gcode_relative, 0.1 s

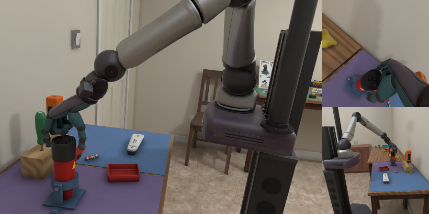R 474 391 164, -2 0 -100, 97 24 -2, 46, tips 15 5 124, 15 89 125, 6 43 74, -10 40 65, -22 39 59. Base. Camera 95 907 463, 24 -93 -29, -96 -27 9

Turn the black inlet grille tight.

G91 G1 X0.0 Y0.0 Z0.0 A0.0 B0.1 C6.8 S46.3
